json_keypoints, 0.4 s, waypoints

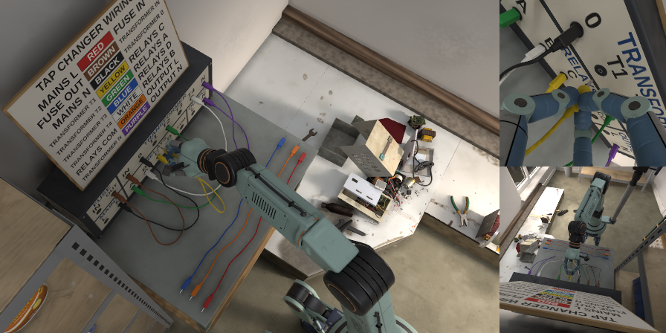R 672 -105 148, 76 -1 -65, 31 -87 38, 3, tips 0 -13 145, 3 1 141, -11 6 145. Base. Camera 298 244 1246, 16 -36 -92, -84 -54 7
{"arm": {"points": [581.1, -103.6, 226.2, 668.7, -95.0, 143.8, 675.8, -115.0, 152.4], "thumb": [0.0, -12.5, 145.0], "index": [2.9, 1.0, 140.9], "middle": [-11.1, 6.4, 145.1]}, "base": [0.0, 0.0, 0.000]}

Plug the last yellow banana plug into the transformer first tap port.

{"arm": {"points": [588.3, -101.7, 223.7, 677.0, -96.1, 142.4, 682.9, -113.7, 150.1], "thumb": [-1.0, -0.5, 138.5], "index": [8.9, 3.0, 144.9], "middle": [-0.1, -7.6, 136.1]}}
